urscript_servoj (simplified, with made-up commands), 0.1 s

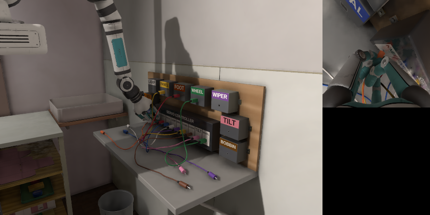R joints -20 74 95 29 -26 81, 652 159 68, 59 -1 -81, -2 -100 0, 14, tips 0 -10 145, -20 6 98, 10 15 149, -9 14 145, 9 2 130. Torso joints 970. Base. Camera 85 -833 415, 51 83 -24, 85 -53 -2
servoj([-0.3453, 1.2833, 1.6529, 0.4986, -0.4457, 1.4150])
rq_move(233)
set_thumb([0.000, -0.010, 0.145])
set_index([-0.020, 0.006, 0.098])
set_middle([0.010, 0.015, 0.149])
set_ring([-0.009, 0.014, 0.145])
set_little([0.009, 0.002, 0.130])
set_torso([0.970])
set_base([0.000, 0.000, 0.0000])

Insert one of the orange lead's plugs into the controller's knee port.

servoj([-0.3441, 1.2843, 1.6496, 0.4980, -0.4439, 1.4135])
rq_move(255)
set_thumb([0.000, 0.002, 0.138])
set_index([-0.020, 0.006, 0.099])
set_middle([0.011, 0.009, 0.148])
set_ring([-0.005, 0.007, 0.140])
set_little([0.005, 0.000, 0.134])
set_base([0.000, 0.000, 0.0004])
